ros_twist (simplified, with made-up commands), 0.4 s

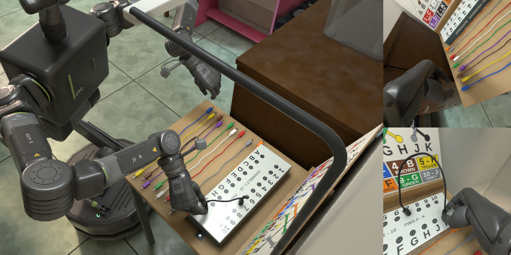R 605 -196 73, 49 18 -85, 35 -94 0, 0, tips 14 38 124, 16 58 125, 7 45 63, -10 43 56, -22 42 51. L 464 201 99, 8 24 -97, -96 29 0, 9, tips 15 -30 125, 16 -63 125, 6 -44 74, -10 -41 66, -21 -39 60. Base. Camera 714 -543 900, -24 57 -79, 92 39 0

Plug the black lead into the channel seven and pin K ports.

right_twist: {linear: {x: 0.005, y: 0.000, z: -0.022}, angular: {x: 0.00, y: 0.00, z: 0.00}}
right_gripper: {position: 0.000}
right_thumb: {thumb_x: 0.000, thumb_y: 0.000, thumb_z: 0.000}
right_index: {index_x: 0.001, index_y: -0.003, index_z: -0.001}
right_middle: {middle_x: 0.000, middle_y: 0.000, middle_z: 0.000}
right_ring: {ring_x: 0.000, ring_y: 0.000, ring_z: 0.000}
right_little: {little_x: 0.000, little_y: 0.000, little_z: 0.000}
left_twist: {linear: {x: -0.001, y: 0.000, z: 0.000}, angular: {x: 0.00, y: 0.00, z: 0.00}}
left_gripper: {position: 0.009}
left_thumb: {thumb_x: 0.000, thumb_y: 0.000, thumb_z: 0.000}
left_index: {index_x: 0.000, index_y: 0.000, index_z: 0.000}
left_middle: {middle_x: 0.000, middle_y: 0.000, middle_z: 0.000}
left_ring: {ring_x: 0.000, ring_y: 0.000, ring_z: 0.000}
left_little: {little_x: 0.000, little_y: 0.000, little_z: 0.000}
cmd_vel: {linear: {x: 0.000, y: 0.000}, angular: {z: 0.000}}
